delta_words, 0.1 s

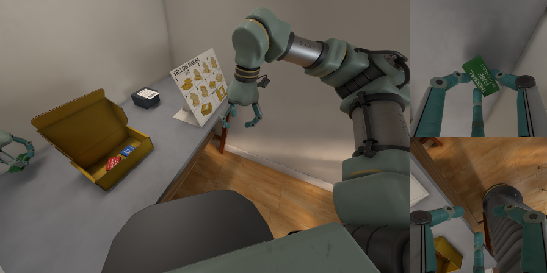R 106 305 355, 0 100 0, 5 0 -100, 59, tips 0 -37 139, 33 19 139, -32 19 139. L -695 441 291, -1 100 2, -95 -1 -31, 36, tips 0 33 147, 18 -14 144, -18 -13 144. Base. Camera 504, 0 73 68, 100 0 0

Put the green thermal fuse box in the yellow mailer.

R right 0t500501499i500500500m500500500 L up 3 tipaway 0 close 15t500484495i499510498m501510498 B500500500
